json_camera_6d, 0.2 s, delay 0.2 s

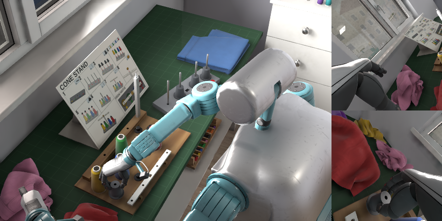R -170 254 1508, -1 73 69, -100 -2 1, 25, tips 15 27 124, 24 67 125, 6 68 125. L -351 278 1214, -19 46 87, 52 79 -31, 96, tips 15 12 123, 21 -106 124, 4 -106 125. Base. Camera 2034, 0 -73 -69
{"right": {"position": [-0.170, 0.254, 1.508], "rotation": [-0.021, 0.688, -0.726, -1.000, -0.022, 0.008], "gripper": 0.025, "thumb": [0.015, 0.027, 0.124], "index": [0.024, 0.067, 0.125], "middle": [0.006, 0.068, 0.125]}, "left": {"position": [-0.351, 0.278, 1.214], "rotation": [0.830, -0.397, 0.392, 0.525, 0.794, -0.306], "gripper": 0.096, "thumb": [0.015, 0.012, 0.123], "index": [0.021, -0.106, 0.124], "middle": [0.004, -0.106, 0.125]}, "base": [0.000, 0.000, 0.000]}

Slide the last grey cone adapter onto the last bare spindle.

{"right": {"position": [-0.170, 0.248, 1.502], "rotation": [-0.021, 0.688, -0.726, -1.000, -0.022, 0.008], "gripper": 0.011, "thumb": [0.016, 0.043, 0.120], "index": [0.022, 0.058, 0.123], "middle": [0.006, 0.059, 0.123]}, "left": {"position": [-0.351, 0.278, 1.214], "rotation": [0.830, -0.397, 0.392, 0.525, 0.794, -0.307], "gripper": 0.096, "thumb": [0.015, 0.012, 0.123], "index": [0.021, -0.106, 0.124], "middle": [0.004, -0.106, 0.125]}, "base": [0.000, 0.000, 0.000]}
